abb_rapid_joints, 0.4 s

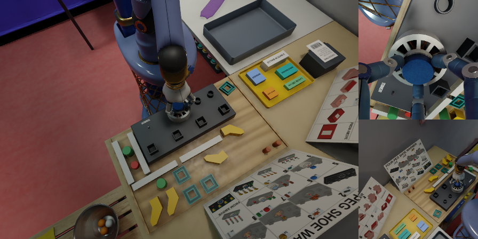R joints -39 12 -51 132 14 41 -20, 370 -48 129, -2 -1 -100, 100 -3 -2, 45, tips 0 -31 146, 27 14 146, -26 15 146. Torso joints 519. Base. Camera 670 -166 726, -37 14 -92, 48 87 -6
MoveAbsJ [-38.6,12.4,-50.7,132.3,13.8,41.5,-20.5], vmax, fine, tool0;
g_MoveTo 44.9;
Set_thumb [0.0,-30.9,146.4];
Set_index [26.6,14.3,146.5];
Set_middle [-26.2,15.1,146.2];
Set_torso [518.9];
Set_base [0.0,0.0,0.0];

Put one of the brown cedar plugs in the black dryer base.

MoveAbsJ [-38.5,12.5,-50.7,132.3,13.8,41.5,-20.5], vmax, fine, tool0;
g_MoveTo 55.3;
Set_thumb [0.0,-34.9,146.4];
Set_index [30.6,17.3,146.5];
Set_middle [-30.2,18.1,146.2];
